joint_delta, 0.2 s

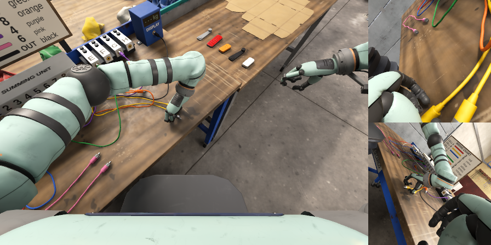R joints 38 88 -41 97 164 -73 -62, 431 -321 143, 4 29 -96, 14 94 30, 14, tips 14 21 91, 14 58 92, 5 36 62. L joints 76 15 -78 67 148 -139 -92, 406 36 0, 0 0 -100, 83 -56 0, 14, tips 14 -21 90, 14 -58 91, 5 -36 63. Torso joints 269. Base. Head 0 57. Camera 112 -2 526, 45 0 -89, 0 -100 0

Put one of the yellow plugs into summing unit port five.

R500500500500500500500501t500500500i500500500m500500499 L502496498496500493493500t500500500i500500500m499500501 B500500500
